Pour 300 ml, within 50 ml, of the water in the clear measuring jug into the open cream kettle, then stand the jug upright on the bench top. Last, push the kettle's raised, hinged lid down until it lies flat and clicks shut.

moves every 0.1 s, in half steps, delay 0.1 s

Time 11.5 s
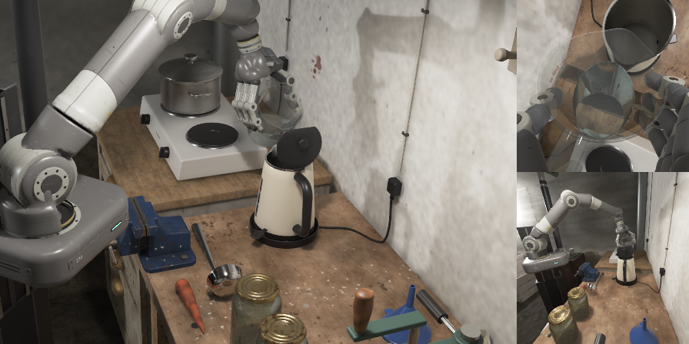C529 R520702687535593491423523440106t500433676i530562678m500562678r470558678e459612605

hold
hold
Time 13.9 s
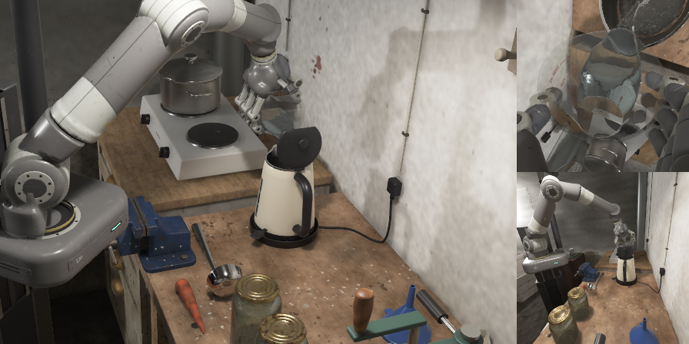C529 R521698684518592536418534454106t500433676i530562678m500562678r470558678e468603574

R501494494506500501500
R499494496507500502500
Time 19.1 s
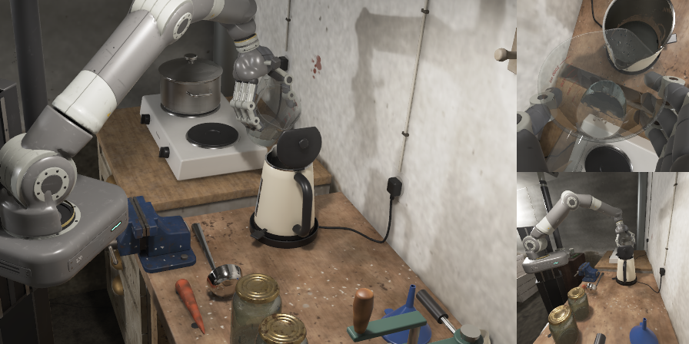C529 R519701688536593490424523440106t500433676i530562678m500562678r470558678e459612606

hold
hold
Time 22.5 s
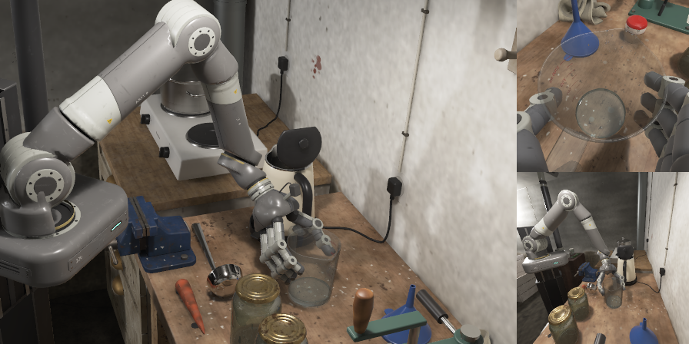C529 R540747590558559444430500428106t500433676i530562678m500562678r470558678e473618594

R501510502
R500502500
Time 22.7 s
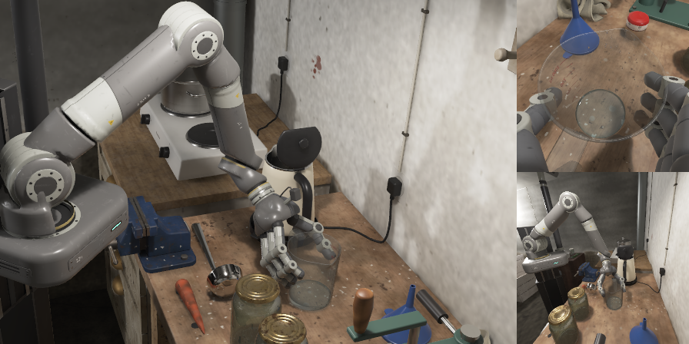C529 R541749590558559444430500428106t500433676i530562678m500562678r470558678e474619594

hold
hold
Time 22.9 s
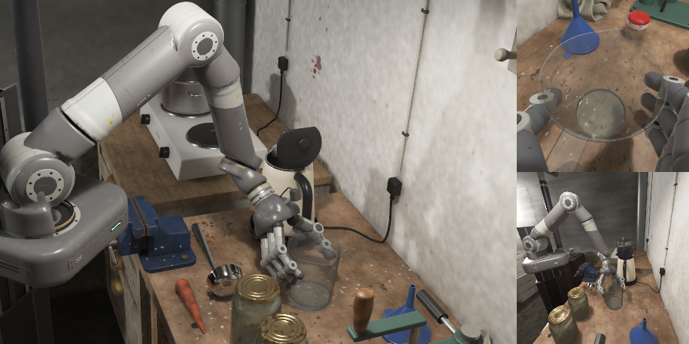C529 R541749590558559444430500428106t500433676i530562678m500562678r470558678e474619594

Rt500514500i500493500m500493500r500493500
Rt500499500i500500501m500500501r500500501
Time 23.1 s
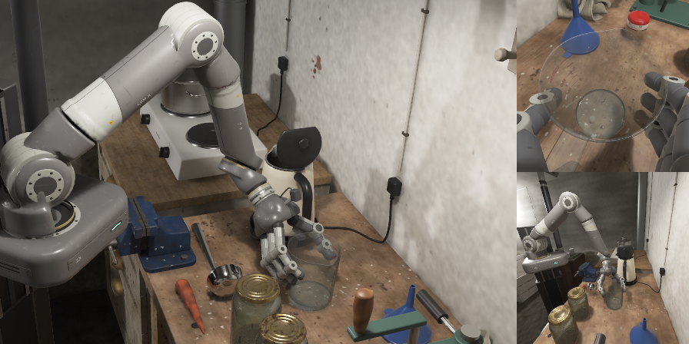C529 R541749590558559444430500428106t500433676i530562678m500562678r470558678e474619594

Rt500498500i500502500m500502500r500502500
Rt500498500i500503500m500503500r500503500
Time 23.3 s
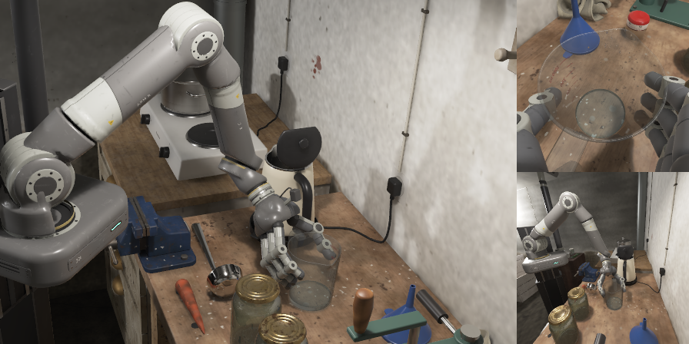C529 R541749590558559444430500428109t500431676i530563679m500564678r470559679e474619594

Rt500497500i500503500m500504500r500504500
Rt500494500i500508500m500507500r500510500
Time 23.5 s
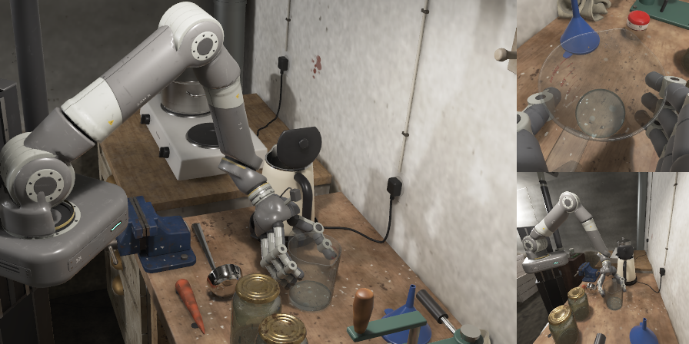C529 R541749590558559444431500428111t500431676i530564678m500565678r470560678e474619594

Rt500490500i500511500m500510500r500514500
R500502500t500493500i500508500m500507500
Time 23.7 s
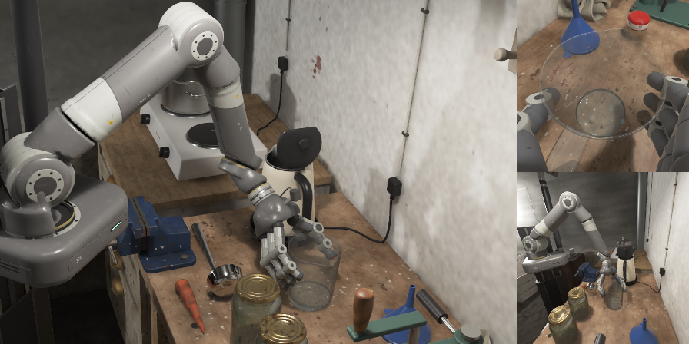C529 R540749590558559444431500428121t500426676i530570679m500570678r470568679e474619594

Rt500496500
hold
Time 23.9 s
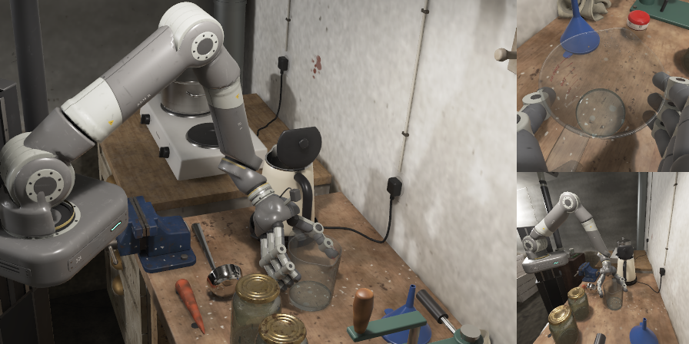C529 R541749590558559444431500428128t500423676i530574679m500574678r470574678e474619594

Rt500501500
hold
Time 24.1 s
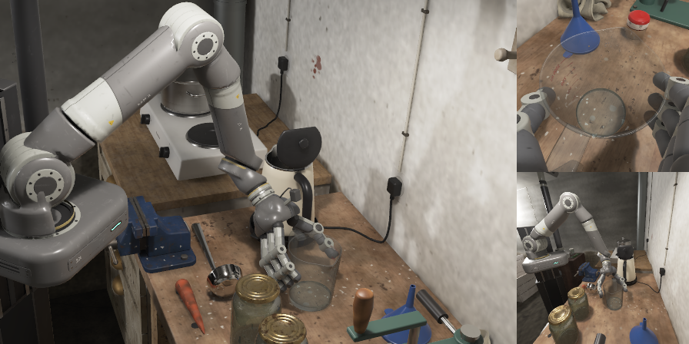C529 R541749590558559444431500428128t500423676i530574679m500574678r470574678e474619594

R497492500
R495480504
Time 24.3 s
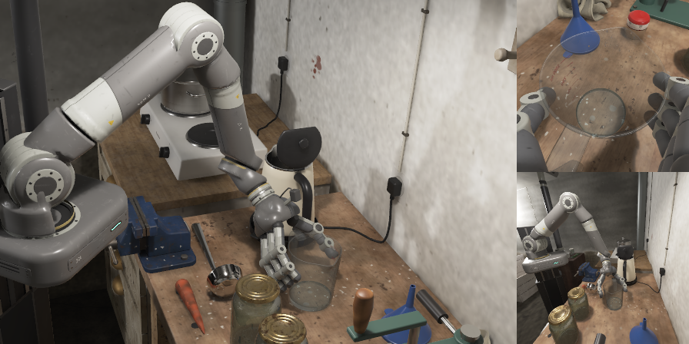C529 R540749590558559444431500428127t500424676i530574679m500574678r470574678e474619594

R492462506
R488440510
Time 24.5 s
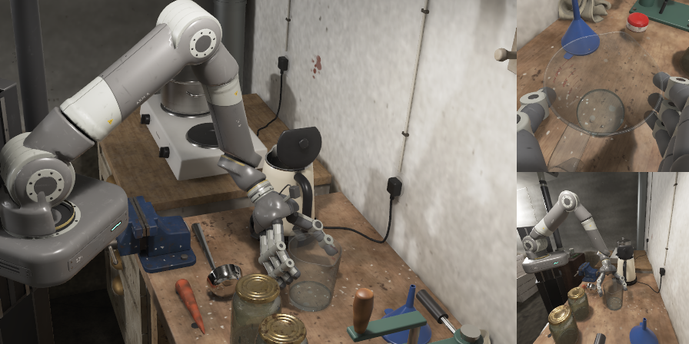C529 R540745591558559444431500428127t500424676i530574679m500574678r470574678e472616593

R485428513
R485426513
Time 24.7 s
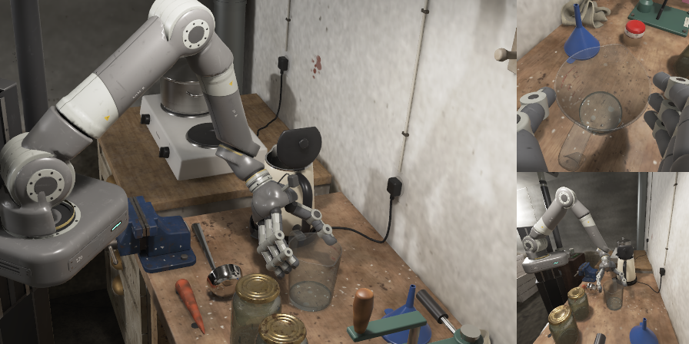C529 R538739592558559444431500428127t500424676i530574679m500574678r470574678e470613593

R489438512
R494456508
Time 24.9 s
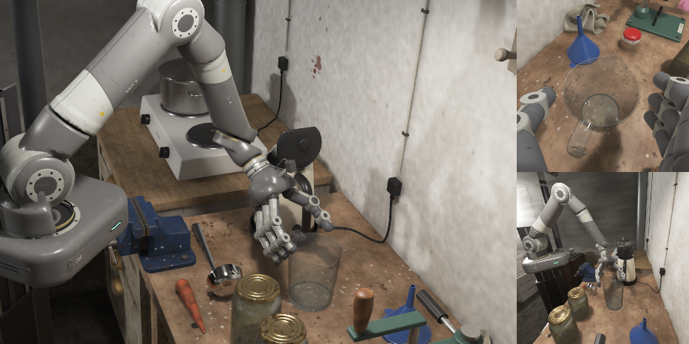C529 R536729593558559444431500428127t500424676i530574679m500574678r470574678e463605590

R497474505
hold
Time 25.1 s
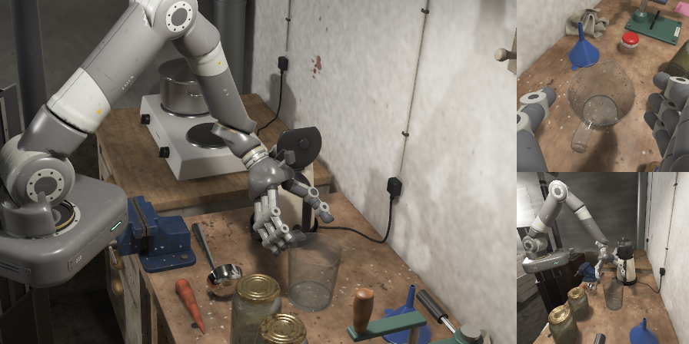C529 R536726594558559444431500428127t500424676i530574679m500574678r470574678e461603589

hold
hold
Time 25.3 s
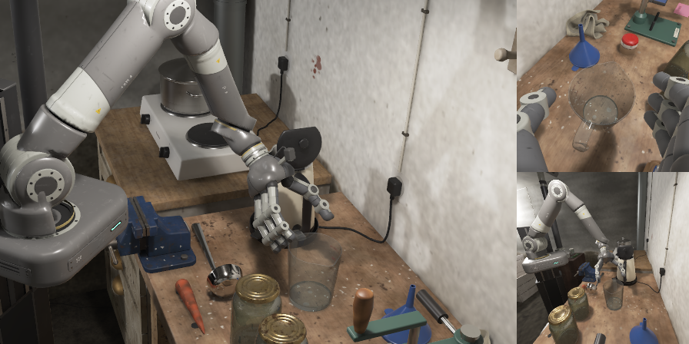C529 R536726594558559444431500428127t500424676i530574679m500574678r470574678e461603589

R501488507500496500500t500508500i500493500m500492500r500493500
R501476517500492500500t500512500i500490500m500489500r500489500
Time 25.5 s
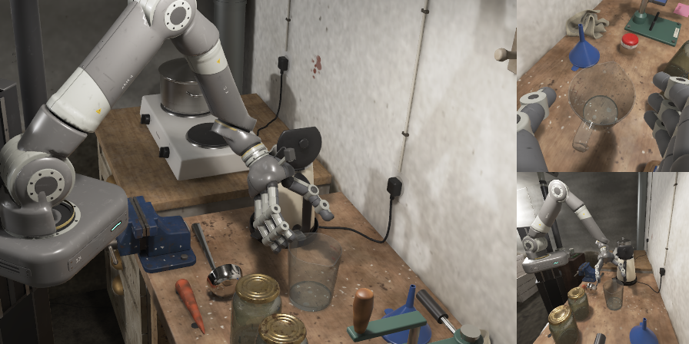C529 R536725595559559445431500427125t500425676i530573679m500573678r470573678e460603589

R501470523500482503500i500490500m500489500r500489500
R501468526500474503500t500508500i500489500m500489500r500489500e475472474
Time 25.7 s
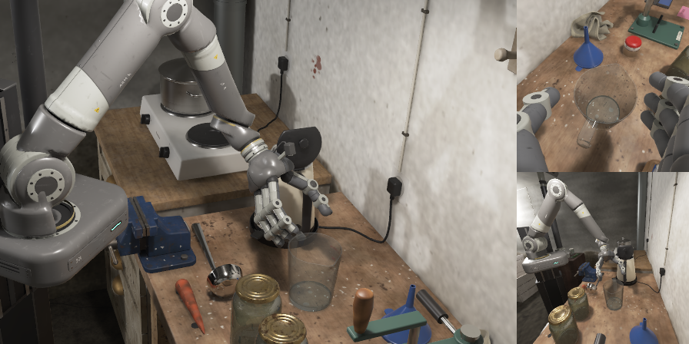C529 R536723597560559447434500425112t500431676i530567679m500566678r470567678e459602589

R501468523501468504500t500505500i500489500m500489500r500489500
R501472520501464504500t500505500i500489500m500489500r500489500
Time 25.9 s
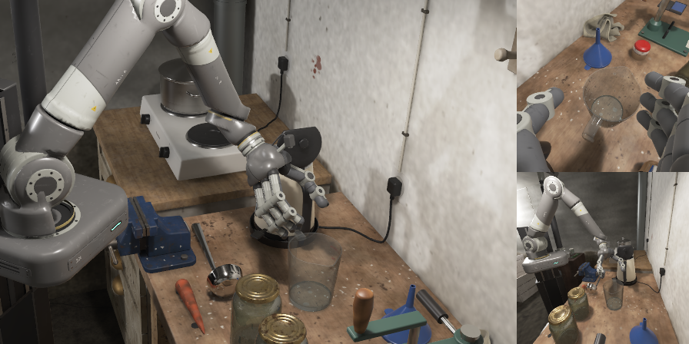C529 R537718600566561456446498416100t500435676i530560679m500559678r470559678e455597584

R501474520501464504500t500506500i500489500m500488500r500489500
R501476517501464504500t500508500i500489500m500488500r500488500
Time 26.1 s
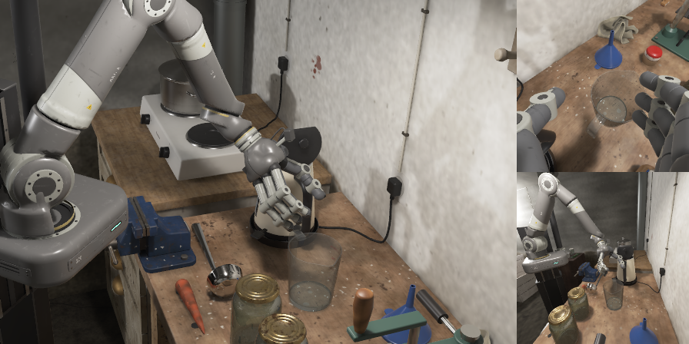C529 R537715603571562466458498409091t500438676i530553679m500552678r470553678e451593581

R502476514501464504500t500509500i500488500m500488500r500488500
R500478513502462506500t500510500i500488500m500488500r500488500
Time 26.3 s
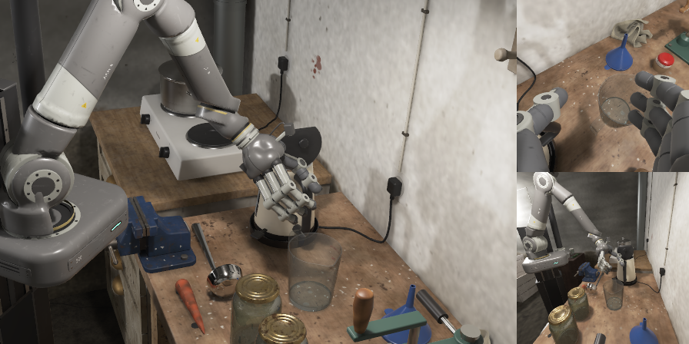C529 R537713605574563476471497404080t500442676i530547679m500545678r470546678e447590577

R503478513502462506500t500510500i500488500m500488500r500488500
R505476512501464504500t500511500i500487500m500489500r500488500
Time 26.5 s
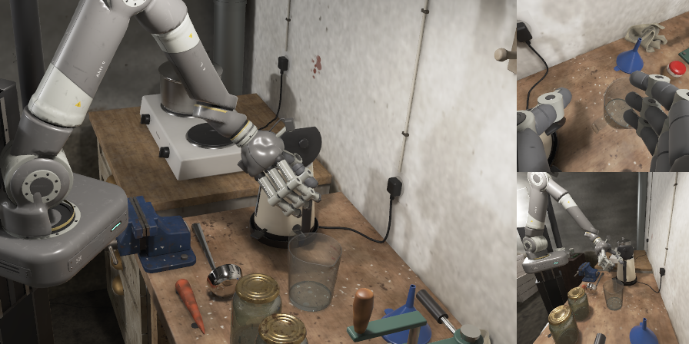C529 R537711607575565488486498401067t500448676i530540679m500538678r470539678e443587573

R505476512501464504500t500512500i500494500m500494500r500494500
R503476513501464504500t500512500i500494500m500496500r500495500
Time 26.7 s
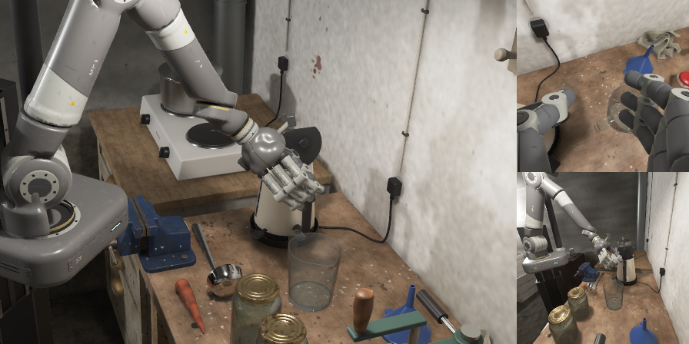C529 R538708608575566498500497400056t500454676i530533679m500533678r470533678e439585569

R505474512501464504500t500512500
R505474512502462506500t500502499i500497499m500497499r500497499
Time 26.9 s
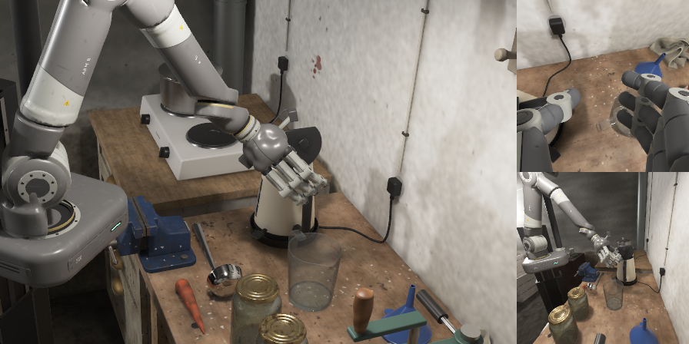C529 R538705610574567509514498401048t500460676i530531679m500531678r470532678e436583566

R504474515502462506500t500509498i500494499m500494499r500494499
R504472517501464504500t500502500i500499500m500499500r500499500
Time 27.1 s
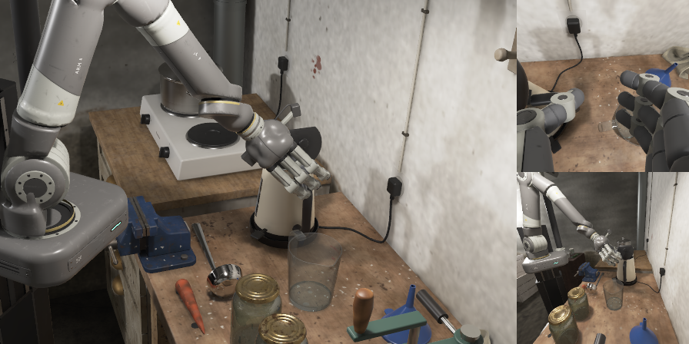C529 R539702612570569519528499404044t500462676i530529678m500530678r470530678e433582563

R502472522501468504500t500510498i500497499m500497499r500496499
R502476524501472504500t500501500i500503500m500503500r500502500
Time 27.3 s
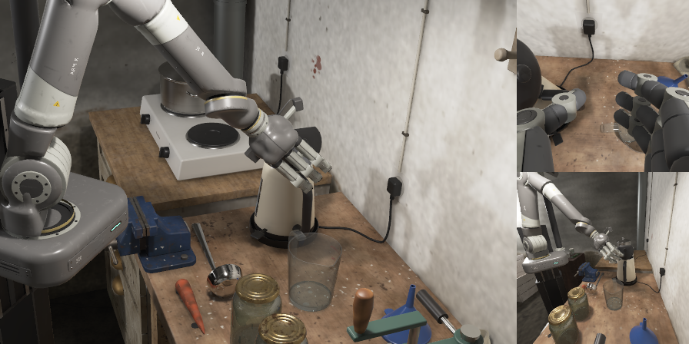C529 R539700614567569526537499407040t500465675i530528678m500528678r470528678e433582561

R500480528500478503500t500502500r500502500
R494488536501488502500t500499501m500503501
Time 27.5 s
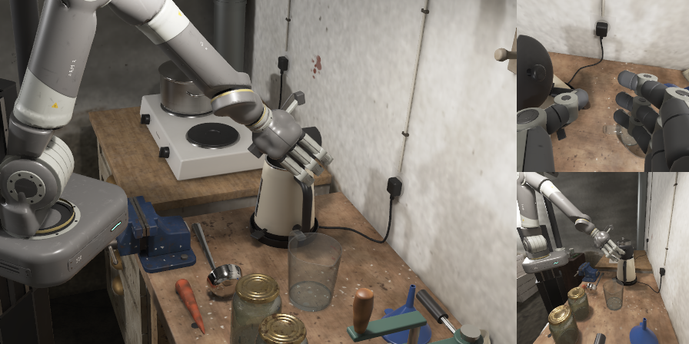C529 R538697617562571533548499412038t500468675i530529678m500529677r470529678e432582558

R487496547
R484502547
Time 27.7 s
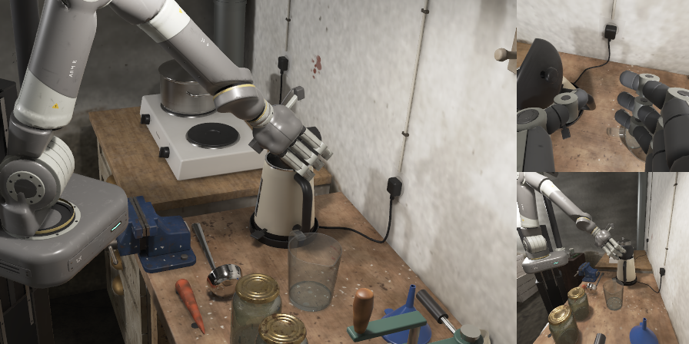C529 R537697622562571535549500413040t500467675i530530678m500531678r470530678e432582560

R483502543500500500500
R485502538
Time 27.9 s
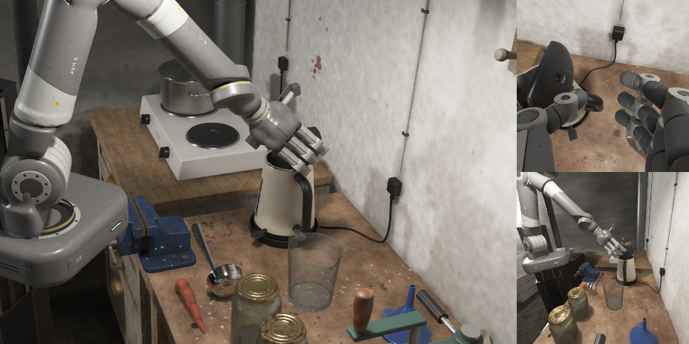C529 R536697626561571535549500413041t500467676i530530678m500531678r470530678e432582561

R483502543
R482506544
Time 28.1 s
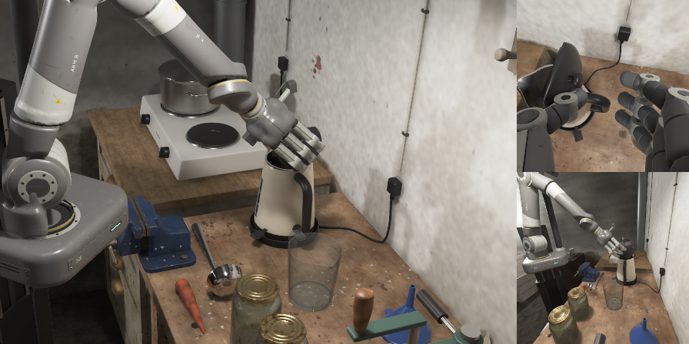C529 R533698632561571535549500413041t500467676i530530678m500531678r470530678e430582567

R482512547e495504538
R480518548
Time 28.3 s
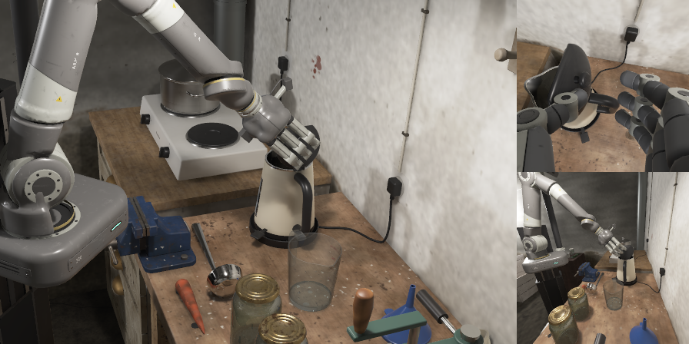C529 R532698636562571535549500413041t500467676i530530678m500531678r470530678e430582569

R480520551
R481522549
